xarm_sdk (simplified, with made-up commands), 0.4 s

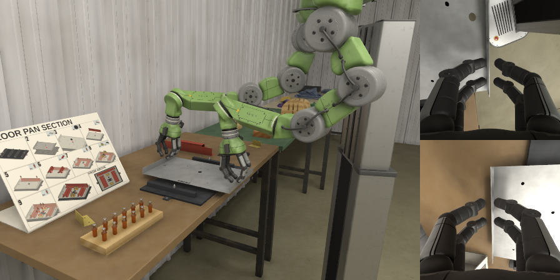R 645 -179 913, 19 -8 -98, -92 32 -20, 12, tips 18 -14 146, 18 14 147, -18 14 147, -18 -14 146. L 323 42 914, -19 6 -98, -92 35 20, 12, tips 18 14 147, 18 -14 146, -18 -14 146, -18 14 147. Base. Camera 277 1125 1352, 13 -95 -27, -99 -14 2
right.set_servo_cartesian([645.1, -179.2, 913.2, -168.4, -0.7, -109.3])
right.set_gripper_position(83)
right.move_thumb(18.4, -14.0, 146.3)
right.move_index(18.4, 14.3, 146.7)
right.move_middle(-18.4, 14.4, 146.6)
right.move_ring(-18.4, -13.6, 146.2)
left.set_servo_cartesian([322.5, 41.6, 913.9, 168.5, -0.4, -110.6])
left.set_gripper_position(81)
left.move_thumb(18.5, 14.1, 146.5)
left.move_index(18.4, -13.9, 146.3)
left.move_middle(-18.4, -13.8, 146.2)
left.move_ring(-18.4, 14.4, 146.5)
base.move(0.0, 0.0, 0.0)

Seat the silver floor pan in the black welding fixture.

right.set_servo_cartesian([644.5, -179.4, 955.6, -168.4, -0.7, -109.4])
right.move_thumb(18.4, -14.1, 146.2)
right.move_index(18.4, 14.1, 146.7)
right.move_middle(-18.4, 15.0, 146.8)
right.move_ring(-18.4, -14.0, 145.9)
left.set_servo_cartesian([322.7, 41.7, 954.8, 168.3, -0.3, -110.6])
left.set_gripper_position(84)
left.move_thumb(18.5, 14.0, 146.6)
left.move_index(18.4, -13.5, 146.3)
left.move_middle(-18.4, -14.2, 146.3)
left.move_ring(-18.4, 14.4, 147.1)
base.move(-0.1, 0.0, 0.0)
